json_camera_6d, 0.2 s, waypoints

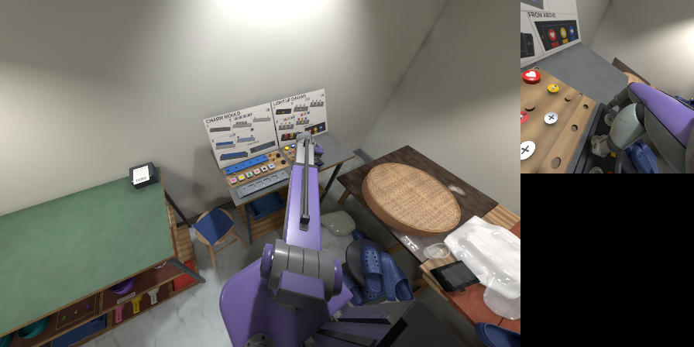R 321 -107 1077, 0 57 82, 93 -31 22, 34, tips 15 11 122, 15 84 123, 7 36 86, -9 31 79, -18 32 70. Base. Head -31 50. Camera 814, 0 -64 -77
{"arm": {"position": [0.321, -0.107, 1.077], "rotation": [-0.376, -0.763, 0.526, 0.926, -0.308, 0.217], "gripper": 0.034, "thumb": [0.015, 0.011, 0.122], "index": [0.015, 0.084, 0.123], "middle": [0.007, 0.036, 0.086], "ring": [-0.009, 0.031, 0.079], "little": [-0.018, 0.032, 0.070]}, "base": [0.000, 0.000, 0.000], "head": [-0.549, 0.879]}

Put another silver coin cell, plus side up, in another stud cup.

{"arm": {"position": [0.297, -0.113, 1.084], "rotation": [-0.301, -0.818, 0.490, 0.954, -0.252, 0.166], "gripper": 0.026, "thumb": [0.015, 0.016, 0.122], "index": [0.015, 0.075, 0.123], "middle": [0.006, 0.036, 0.087], "ring": [-0.009, 0.031, 0.077], "little": [-0.018, 0.032, 0.070]}, "base": [0.000, 0.000, 0.000], "head": [-0.549, 0.878]}
